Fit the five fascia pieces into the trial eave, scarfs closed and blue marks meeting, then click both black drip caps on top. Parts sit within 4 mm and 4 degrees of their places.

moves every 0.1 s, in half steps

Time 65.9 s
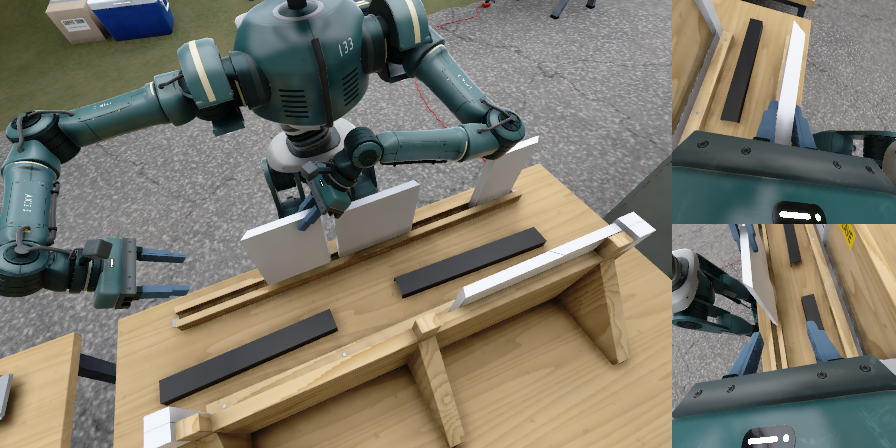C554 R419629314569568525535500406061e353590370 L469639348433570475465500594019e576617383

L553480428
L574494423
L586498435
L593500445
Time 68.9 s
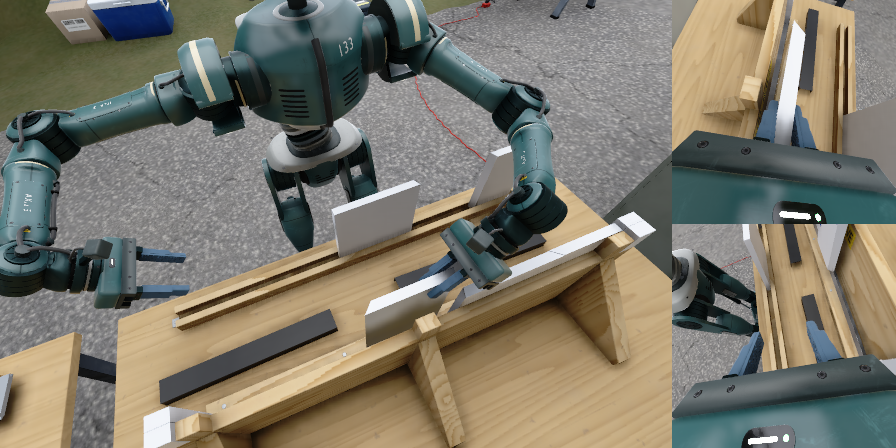C554 R419629314569568525535500406061e353590370 L530638306433569474464500593019e589611392

L513496467
L511496473
L510498477
L510508487
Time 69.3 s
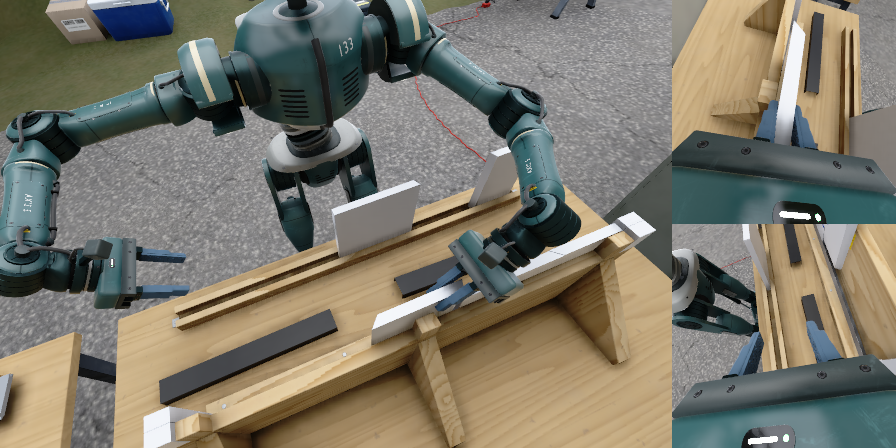C554 R419629314569568525535500406061e353590370 L532638301432568474464500593019e586610388

L514518498
L512530501
L507534501
L504528501
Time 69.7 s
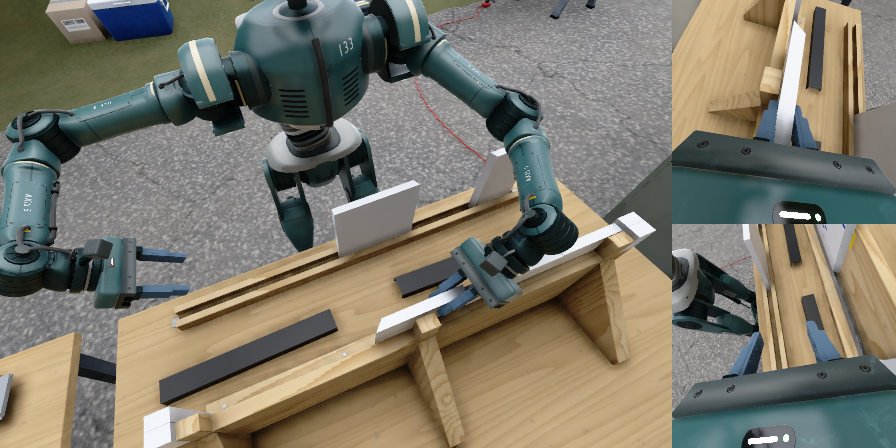C554 R419629314569568525535500406061e353590370 L534645301432568474464500593019e585613389

L506518502
L506512502
L503512502
L503508500
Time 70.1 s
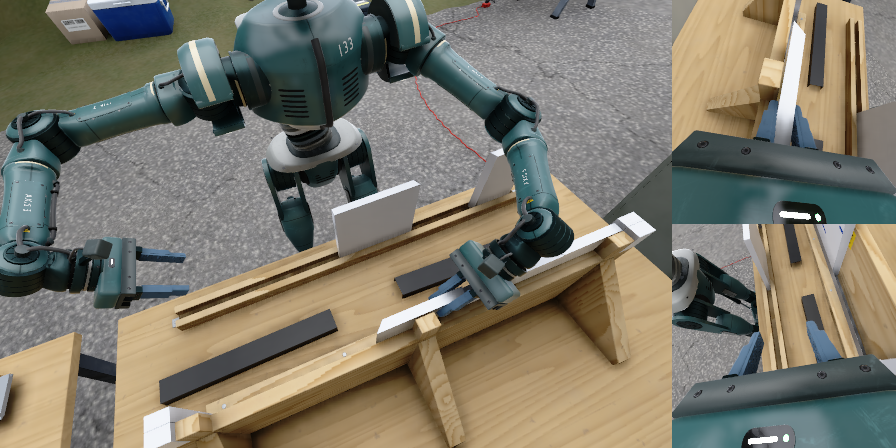C554 R419629315569568525535500406061e353590370 L534647302432568473464500593019e585614390

hold
hold
L503506500500500500519
L503504500
hold
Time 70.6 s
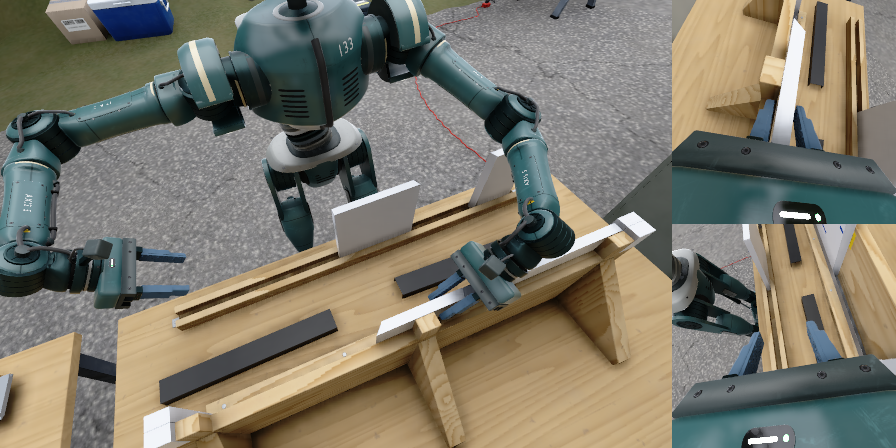C554 R419629314569568525535500406061e353590370 L535647301432568474464500593033e585614390

hold
hold
hold
hold
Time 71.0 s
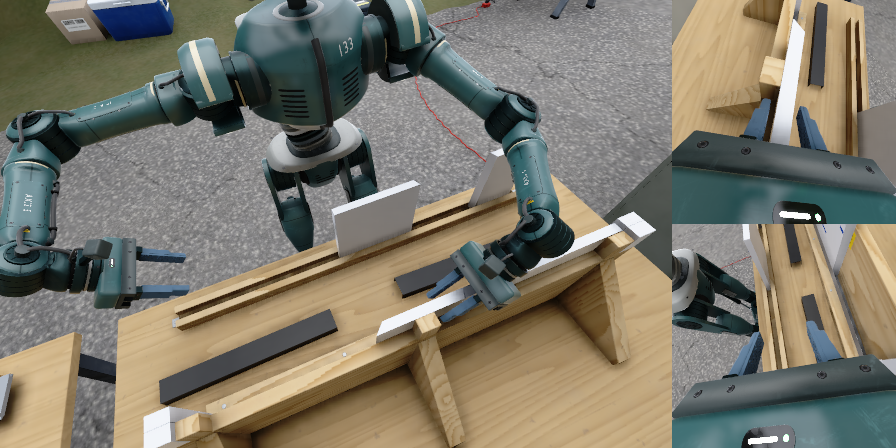C554 R419629314569568525535500406061e353590370 L535647302432568473464500593038e585614390

hold
R523500513 L500472500
R548502527 L499444502
R571504542 L504422505
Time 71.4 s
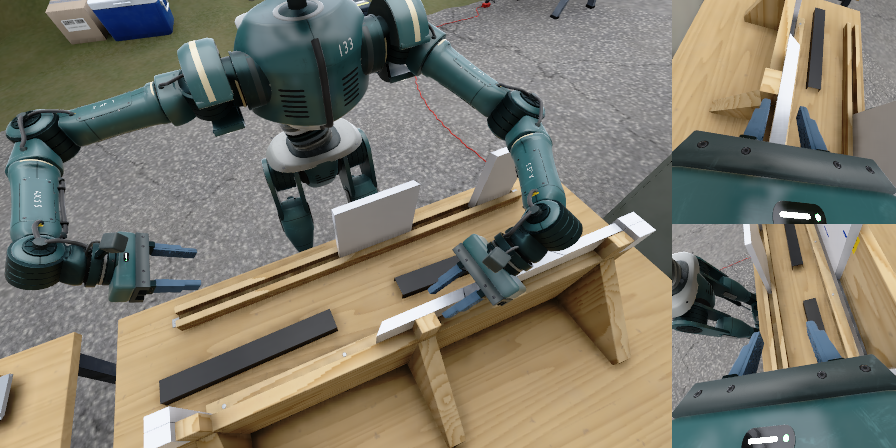C554 R425629318569568525535500406061e353589371 L534640302432568473464500593038e586612390

R583506549 L512424517500500500503
R590506554 L531446544
R590506554 L547478574500500500503
R591506552 L558496588
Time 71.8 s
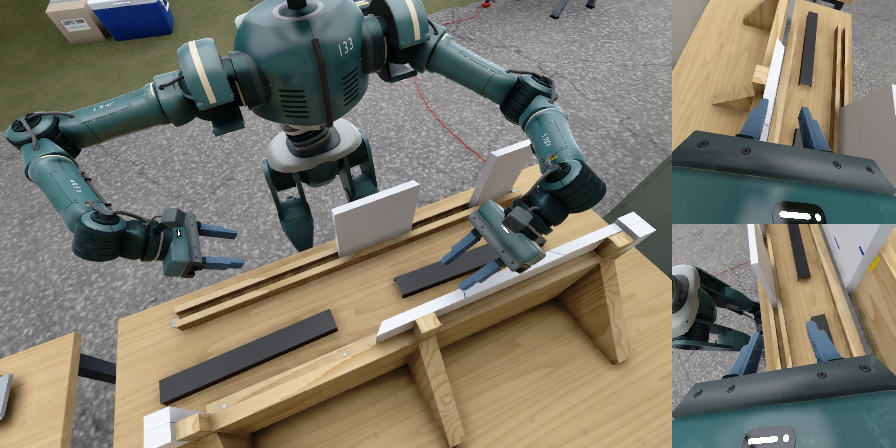C554 R444631329569568526535500406061e354590369 L542631313432568473464501593043e593608397

R591506552 L559502591
R589506551500500500500 L559504591500500503500
R589506551e524514453 L559506591500500503504
R589506551e530514448 L560506592
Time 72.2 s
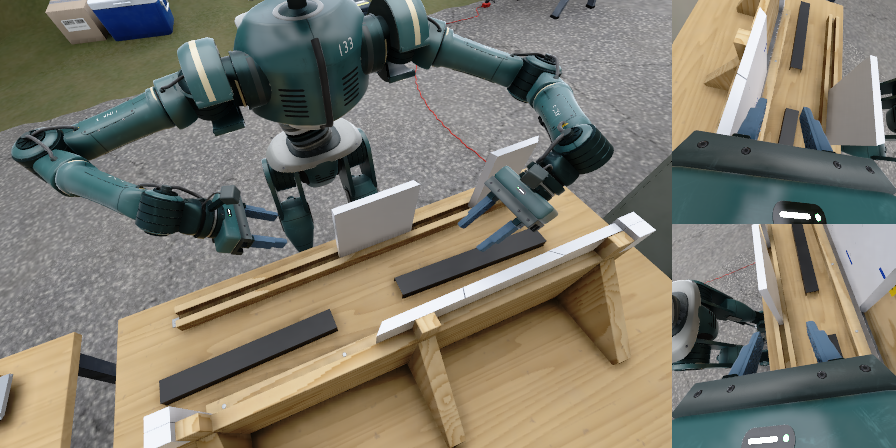C554 R463632340569568526535500406061e358593362 L554631332432568472463501593047e603609417

R589504551e541516441 L560506592
R589506551 L559504591502502501500
R591506552 L559504591500502503505
R591506552 L559504591
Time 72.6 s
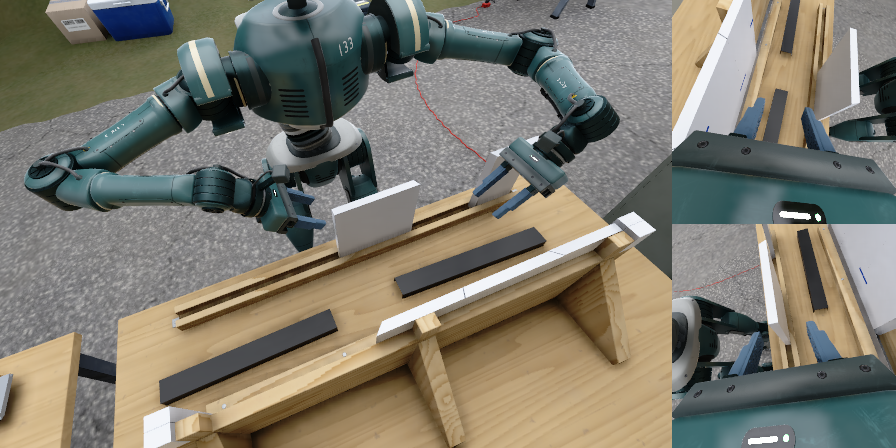C554 R482633351568568526535500406061e368598348 L566632351431567472464501593052e608605438

R589506551 L560504592
R589506551 L559504591
R589504551498502499500e600512436 L559506591502502501504
R589506551 L559504591
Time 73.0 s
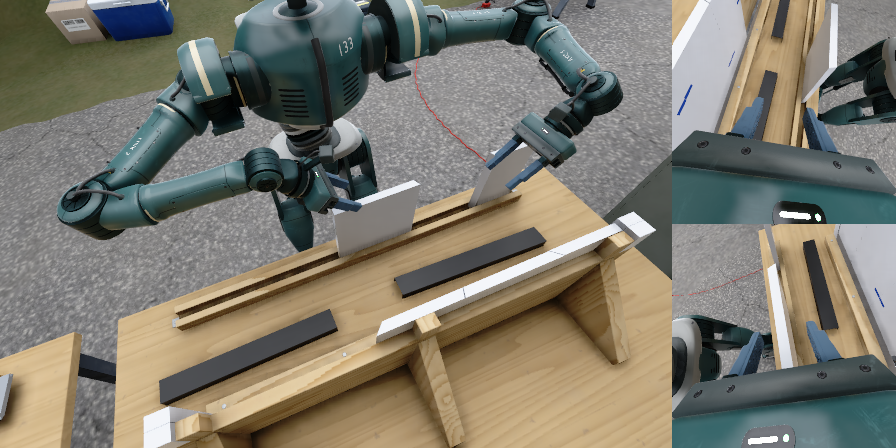C554 R501634362569568526535500406061e387602333 L578633370430566473464500593056e608596457

R586506549 L560504592
R571504539 L560504592
R549502528 L559506591499500502505
R525502514 L557504590e475460552
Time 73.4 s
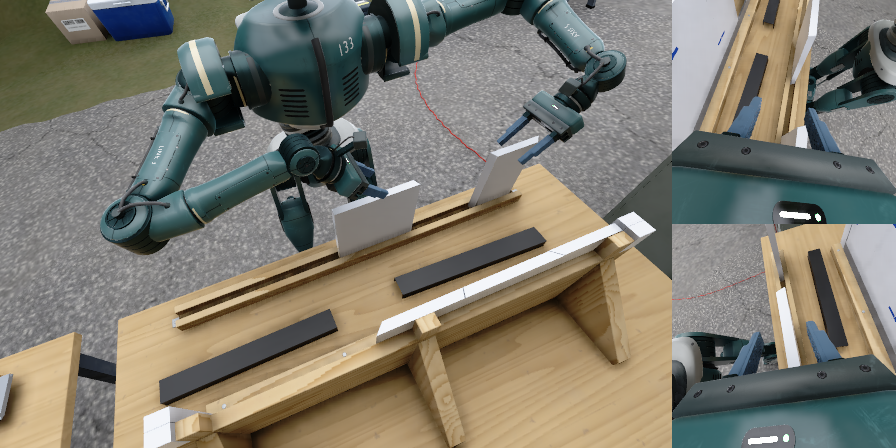C554 R514635370569568526535500406061e407605326 L591634389430566472464501593061e603584471

R509500505 L555504586e479468537
R500500500 L546502571502502501500e482478529
L534504554
L516500528
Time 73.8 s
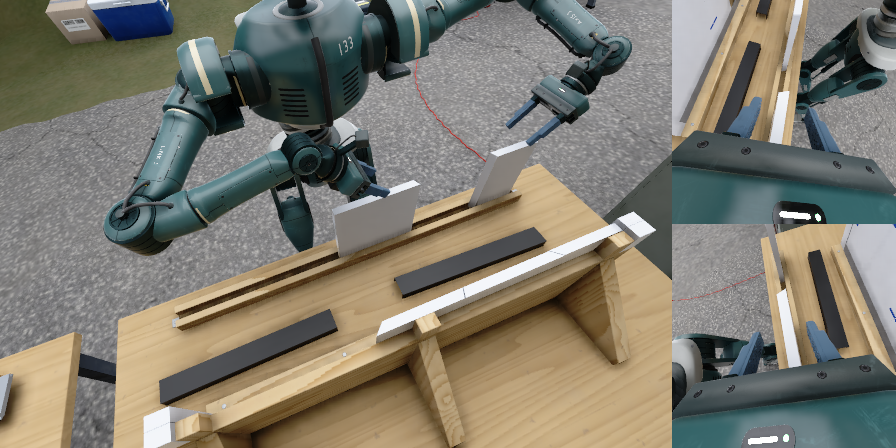C554 R515635370569568525535500406061e408605326 L600635402429565472464501593061e599578478

L505502509
hold
hold
L500500500
hold
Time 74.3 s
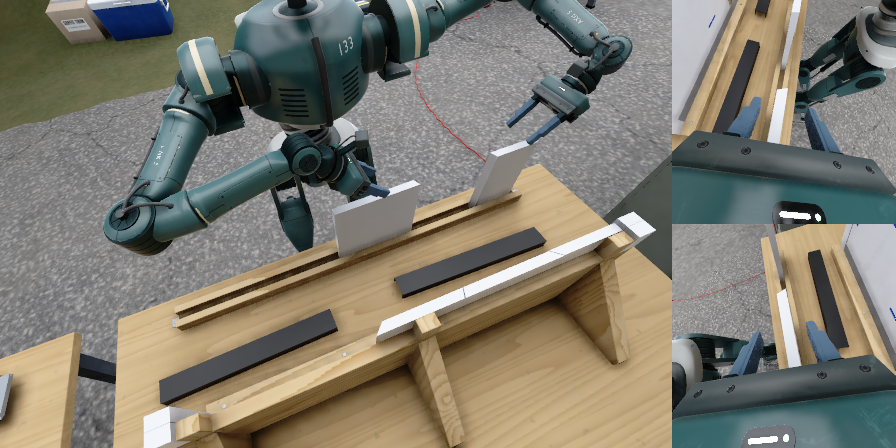C554 R515635370569568525535500406061e408605326 L600635403429565473464500593061e599578478

R501512498500500500493
R503534500
R504552501500498500494
R503556502e498526506
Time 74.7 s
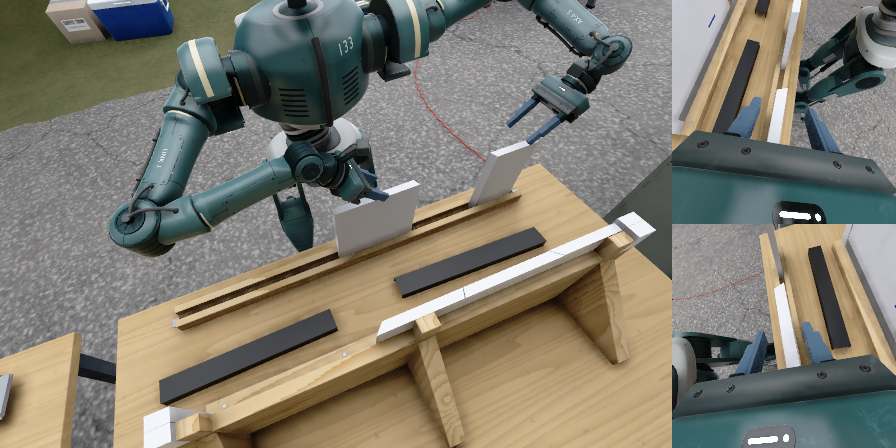C554 R515642370569568526535500406049e408609327 L600635403429565473465500593061e599578478

R502552501500500500497
R500546500
R500532500
R500516500
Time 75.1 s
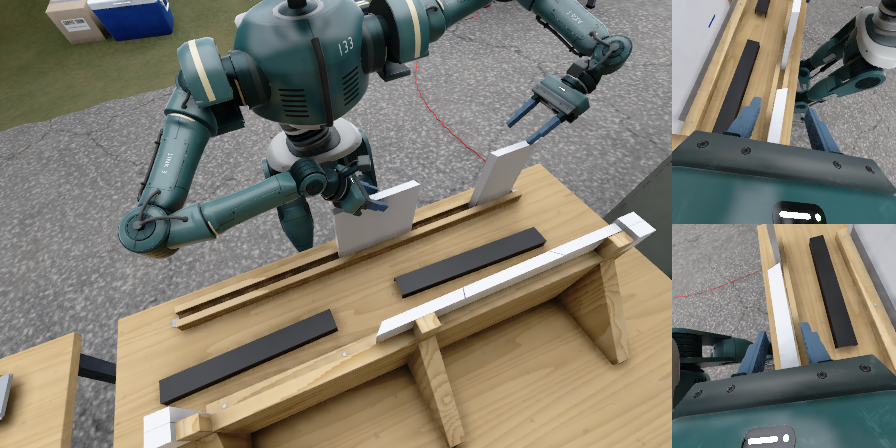C554 R515651370569568526535500406046e408614328 L600635403429565473465500593061e599578478

hold
hold
R500500500500500500460
R500498500500500500460
